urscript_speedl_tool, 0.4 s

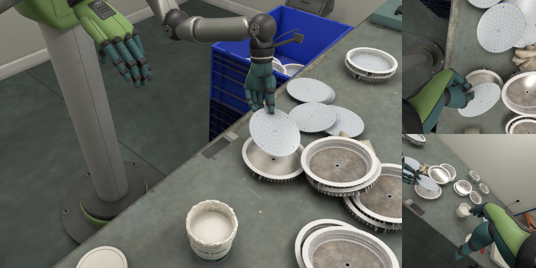R -154 362 578, 0 100 0, 83 0 -56, 96, tips 15 -12 123, 21 106 124, 4 106 125, -13 107 122, -28 104 102. L 193 590 718, 14 53 -83, 9 -85 -53, 0, tips 17 -44 123, 22 -55 126, 3 -52 124, -12 -51 121, -28 -49 109. Camera 718, 0 69 73, 100 0 0

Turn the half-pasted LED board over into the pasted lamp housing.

speedl(in_tool([0.000, 0.000, 0.000, 0.00, 0.00, 0.00]), a=5) # right
rq_move(0) # right
set_thumb([0.000, 0.000, 0.000]) # right
set_index([0.000, 0.000, 0.000]) # right
set_middle([0.000, 0.000, 0.000]) # right
set_ring([0.000, 0.000, 0.000]) # right
set_little([0.000, 0.000, 0.000]) # right
speedl(in_tool([0.006, -0.060, 0.055, 0.00, 0.02, 0.21]), a=5) # left
rq_move(255) # left
set_thumb([-0.003, 0.001, 0.001]) # left
set_index([0.000, 0.000, 0.000]) # left
set_middle([0.000, 0.000, 0.000]) # left
set_ring([0.000, 0.000, 0.000]) # left
set_little([0.000, 0.000, 0.000]) # left
